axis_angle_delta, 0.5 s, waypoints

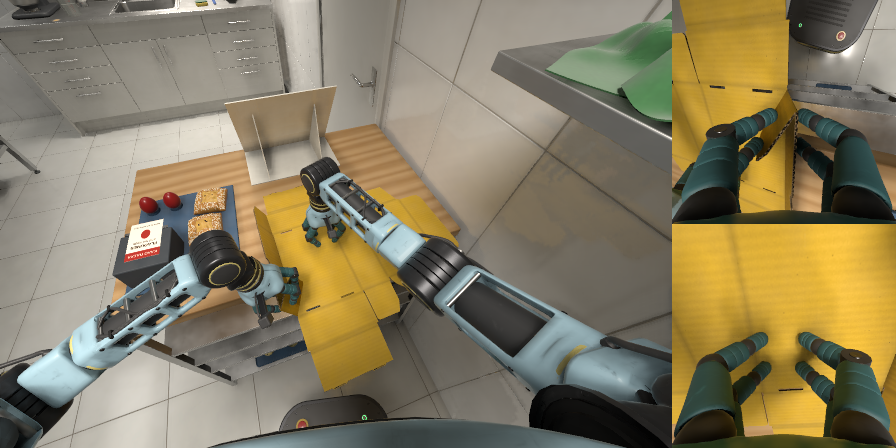R 549 -19 917, 0 0 -100, -21 98 0, 30, tips 19 -24 130, 19 23 131, -19 21 130, -19 -23 131. L 363 84 960, 9 -30 -95, -25 91 -31, 18, tips 19 20 130, 19 -14 130, -19 -31 131, -19 17 131. Base. Head -6 52. Camera 125 -7 1512, 61 -7 -79, -11 -99 0

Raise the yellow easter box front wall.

right position: 0.0 -0.1 -0.7; rotation: -0.39 0.85 -0.35 0.2; gripper: 3.5; thumb: 0.0 -0.2 0.1; index: 0.0 0.4 0.1; middle: 0.0 0.3 0.0; ring: 0.0 -0.5 0.1
left position: 0.2 0.2 -0.1; rotation: -0.46 0.80 0.38 0.2; gripper: 0.0; thumb: 0.0 -0.9 -0.2; index: 0.0 1.2 -0.4; middle: 0.0 1.5 -0.2; ring: 0.0 -1.6 -0.4
base: 0.0 0.0 0.0
